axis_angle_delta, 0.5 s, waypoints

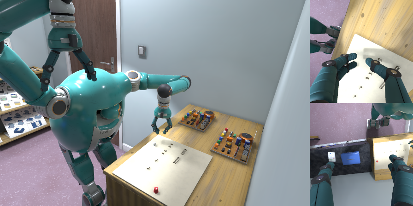R 330 -291 448, 0 0 -100, 0 100 0, 126, tips 0 -75 146, 12 74 147, -12 74 147. L 362 171 73, -1 1 -100, 89 45 -1, 19, tips 0 19 145, 12 -18 146, -12 -18 147. Base. Camera 850 -575 624, -54 74 -40, 79 61 5

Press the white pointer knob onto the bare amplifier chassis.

right position: 0.0 0.0 0.0; rotation: 1.00 0.06 0.00 0.1
left position: 0.1 -4.9 -1.5; rotation: -0.05 -0.09 1.00 8.6; gripper: 2.0; thumb: 0.0 0.0 0.0; index: 0.0 0.0 0.0; middle: 0.0 0.0 0.0
